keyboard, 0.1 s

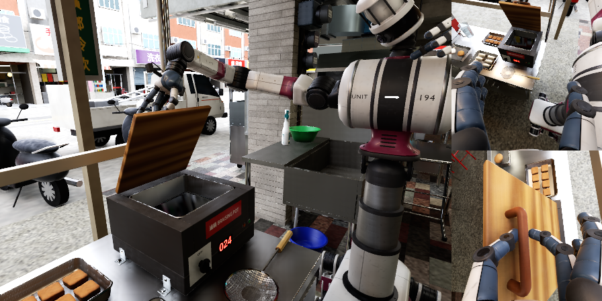R -204 91 818, -23 81 -54, -79 17 59, 11, tips 0 -19 147, 23 82 143, 0 10 146, -23 82 143. L 466 -68 645, -78 57 26, 36 8 93, 126, tips 0 76 145, 23 -74 147, 0 -74 147, -23 -74 147. Camera 542, 0 25 97, 100 2 0

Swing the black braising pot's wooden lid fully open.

R> a5 r1 w3 z4 thumb 0 -2 0 middle 0 1 0
